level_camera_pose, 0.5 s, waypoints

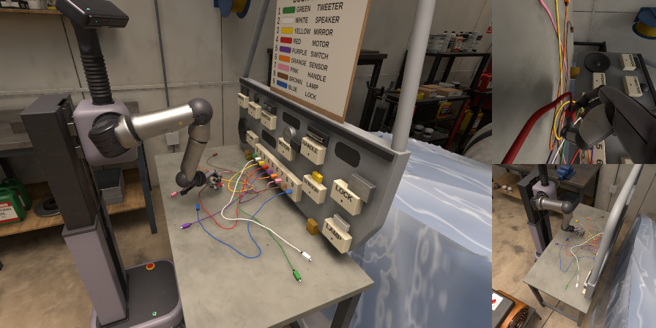R -98 634 957, 71 69 12, 13 -30 95, 3, tips 14 27 90, 15 49 92, 6 36 55, -8 34 50. Base. Camera 673, 1 48 88, 100 -3 0
R476659489571569512513470595003t500500500i500500500m500500500r500500500 B500500500

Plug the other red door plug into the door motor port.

R476656489571569512513470595000t504521487i505479483m500501498r500501497
